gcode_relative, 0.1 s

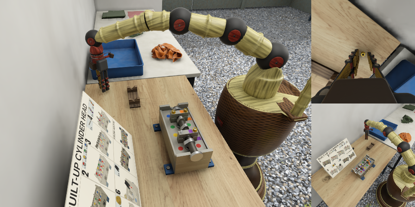R 821 -267 30, 0 0 -100, 59 -80 0, 28. Base. Camera 713 703 659, -16 -76 -63, -98 19 1

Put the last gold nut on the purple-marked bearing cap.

G91 G1 X-0.3 Y0.2 Z-0.7 A0.0 B0.0 C0.0 S24.9
